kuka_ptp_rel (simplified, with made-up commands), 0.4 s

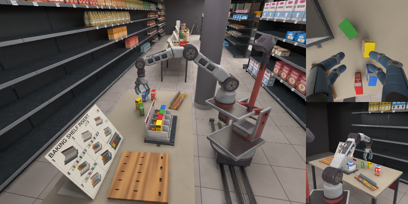R joints 28 48 59 0 74 28, 922 -333 162, -1 1 -100, 56 -83 -1, 58, tips 18 -37 147, 18 37 147, -18 37 146, -18 -37 147. Torso joints 368. Base. Camera 1408 766 747, -41 -77 -49, -87 48 -4

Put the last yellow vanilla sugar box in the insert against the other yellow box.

PTP_REL {A1 0.89, A2 8.77, A3 -13.19, A4 0.09, A5 4.37, A6 1.03}
GRIP(58.4)
